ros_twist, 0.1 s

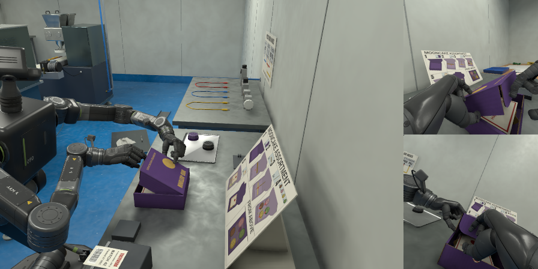R 481 43 106, 62 36 -70, 74 1 67, 17, tips 15 24 124, 15 68 125, 6 44 74, -10 41 66, -21 39 60. L 583 87 88, 0 -77 -63, -75 42 -51, 28, tips 15 -18 124, 16 -77 126, 6 -44 74, -10 -40 66, -21 -39 59. Base. Camera 782 -867 656, -7 91 -42, 100 9 2

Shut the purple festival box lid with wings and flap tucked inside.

right_twist: {linear: {x: -0.008, y: -0.002, z: -0.056}, angular: {x: 0.00, y: 0.00, z: 0.00}}
right_gripper: {position: 0.017}
right_thumb: {thumb_x: 0.000, thumb_y: 0.000, thumb_z: 0.000}
right_index: {index_x: 0.000, index_y: 0.000, index_z: 0.000}
right_middle: {middle_x: 0.000, middle_y: 0.000, middle_z: 0.000}
right_ring: {ring_x: 0.000, ring_y: 0.000, ring_z: 0.000}
right_little: {little_x: 0.000, little_y: 0.000, little_z: 0.000}
left_twist: {linear: {x: -0.015, y: -0.001, z: -0.013}, angular: {x: 0.19, y: 0.34, z: -0.01}}
left_gripper: {position: 0.010}
left_thumb: {thumb_x: 0.005, thumb_y: -0.026, thumb_z: -0.004}
left_index: {index_x: 0.000, index_y: 0.024, index_z: -0.002}
left_middle: {middle_x: 0.000, middle_y: 0.001, middle_z: -0.021}
left_ring: {ring_x: 0.000, ring_y: 0.000, ring_z: -0.015}
left_little: {little_x: -0.001, little_y: 0.000, little_z: -0.010}
cmd_vel: {linear: {x: 0.000, y: 0.000}, angular: {z: 0.00}}
